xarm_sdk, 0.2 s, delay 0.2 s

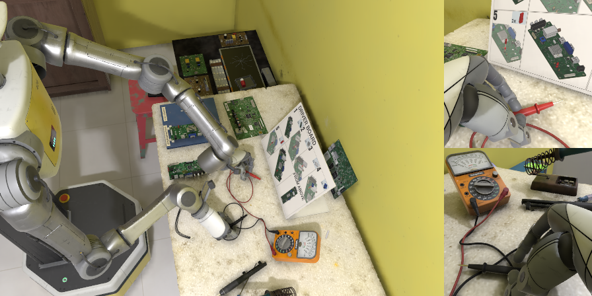R 620 -264 14, 55 15 -82, 25 -97 -1, 6, tips 17 32 122, 19 59 124, 7 48 68, -11 47 60. L 725 -77 22, 31 -28 -91, -67 -74 0, 0, tips 18 -43 122, 19 -63 123, 7 -48 68, -11 -46 60. Base. Camera 437 -728 1279, 14 53 -84, 97 -22 3
right.set_servo_cartesian([620.2, -263.6, 14.4, -179.6, -34.9, 14.3])
right.set_gripper_position(48)
right.move_thumb(16.6, 31.8, 121.8)
right.move_index(19.3, 59.3, 124.1)
right.move_middle(7.0, 48.4, 68.0)
right.move_ring(-10.7, 46.8, 60.2)
left.set_servo_cartesian([725.4, -77.2, 22.1, -180.0, -25.0, -42.0])
left.set_gripper_position(0)
left.move_thumb(18.4, -43.0, 121.8)
left.move_index(18.7, -63.4, 123.3)
left.move_middle(6.7, -48.3, 67.9)
left.move_ring(-10.7, -46.2, 60.1)
base.move(0.0, 0.0, 0.0)

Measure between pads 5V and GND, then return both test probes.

right.set_servo_cartesian([601.6, -285.2, 53.1, -179.7, -34.9, 14.4])
right.set_gripper_position(171)
right.move_thumb(15.1, 21.6, 121.7)
right.move_index(17.4, 73.8, 123.5)
right.move_middle(7.1, 46.9, 77.6)
right.move_ring(-10.6, 44.3, 69.1)
left.set_servo_cartesian([729.8, -84.0, 4.6, -179.7, -26.5, -40.6])
left.move_thumb(18.4, -41.9, 121.8)
left.move_index(19.0, -64.5, 123.6)
left.move_middle(6.7, -48.0, 68.0)
left.move_ring(-10.7, -45.5, 60.2)
base.move(0.0, -0.1, 0.0)
